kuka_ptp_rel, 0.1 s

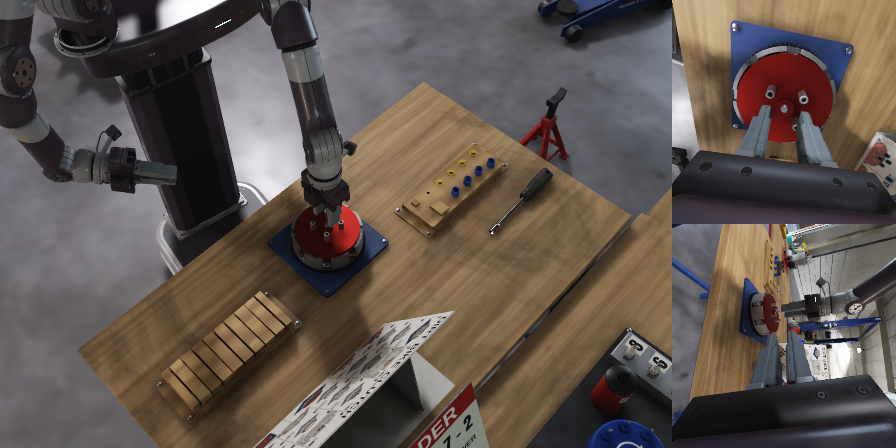R joints 53 43 80 67 -106 -76 81, 315 -179 1039, 56 81 -19, 12 15 98, 12. L joints -15 67 21 52 0 39 -66, 548 59 971, -1 0 -100, 99 17 -1, 34. Torso joints 930. Base. Camera 1280 -391 2173, -48 31 -82, 57 82 -2

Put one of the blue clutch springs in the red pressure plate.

L: PTP_REL {A1 0.04, A2 -0.11, A3 -0.06, A4 0.05, A5 0.01, A6 0.13, A7 -0.05}
